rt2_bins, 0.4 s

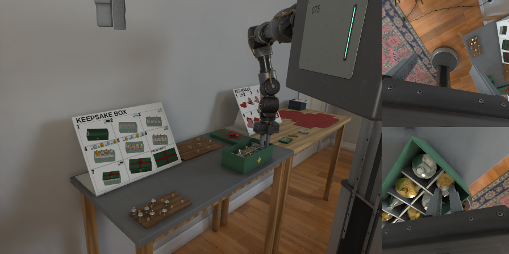R 13 -571 67, 0 0 -100, -99 -13 0, 16. L 570 118 574, 1 0 -100, 0 -100 0, 110. Base. Camera 484 586 546, -9 -95 -31, -100 9 3

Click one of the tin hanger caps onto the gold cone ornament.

0 127 128 134 129 127 128 255 128 128 128 128 128 128 0 128 128 128
